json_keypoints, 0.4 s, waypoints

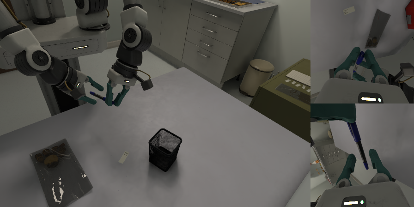R 399 61 165, 2 68 -74, 36 -69 -62, 32. L 474 93 180, 11 -46 -88, 9 -87 48, 10. Camera 903 -45 551, -63 43 -65, 51 86 7
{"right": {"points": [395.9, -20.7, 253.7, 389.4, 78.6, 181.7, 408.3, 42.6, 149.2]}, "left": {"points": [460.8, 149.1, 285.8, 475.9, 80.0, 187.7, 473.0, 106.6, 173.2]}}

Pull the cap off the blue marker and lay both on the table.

{"right": {"points": [395.3, -15.1, 247.8, 394.9, 73.1, 165.8, 402.1, 59.3, 153.3]}, "left": {"points": [460.9, 149.0, 285.8, 475.4, 84.4, 185.2, 473.5, 101.9, 175.7]}}
